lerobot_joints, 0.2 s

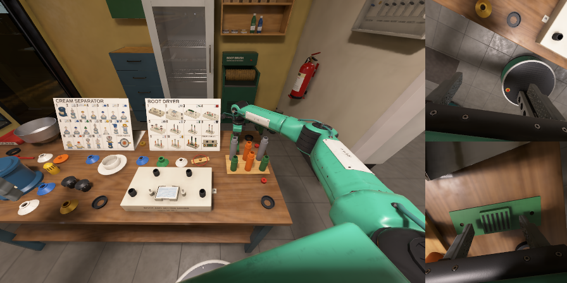R joints 75 35 -81 59 -101 83 138, 746 -333 36, 0 0 -100, 91 -41 0, 76. L joints 150 83 -128 124 107 -104 41, 400 427 316, 0 0 -100, 0 -100 0, 110. Torso joints 550. Base. Head -15 42. Camera 135 -21 617, 72 -19 -67, -26 -97 0
{"right_j1.pos": 74.7, "right_j2.pos": 35.1, "right_j3.pos": -81.4, "right_j4.pos": 59.0, "right_j5.pos": -100.5, "right_j6.pos": 82.9, "right_j7.pos": 137.5, "right_grip.pos": 69, "left_j1.pos": 150.2, "left_j2.pos": 83.0, "left_j3.pos": -128.4, "left_j4.pos": 123.9, "left_j5.pos": 107.5, "left_j6.pos": -104.1, "left_j7.pos": 40.7, "left_grip.pos": 100, "t1.pos": 549.8, "forward.pos": 0.0, "left.pos": 0.0, "turn_left.pos": 0.0, "pan.pos": -15.0, "tilt.pos": 42.0}

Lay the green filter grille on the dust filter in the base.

{"right_j1.pos": 73.5, "right_j2.pos": 34.5, "right_j3.pos": -81.6, "right_j4.pos": 58.0, "right_j5.pos": -100.9, "right_j6.pos": 81.5, "right_j7.pos": 137.1, "right_grip.pos": 70, "left_j1.pos": 150.2, "left_j2.pos": 83.1, "left_j3.pos": -128.4, "left_j4.pos": 123.9, "left_j5.pos": 107.5, "left_j6.pos": -104.1, "left_j7.pos": 40.7, "left_grip.pos": 100, "t1.pos": 549.8, "forward.pos": 0.0, "left.pos": 0.0, "turn_left.pos": 0.0, "pan.pos": -15.0, "tilt.pos": 42.0}
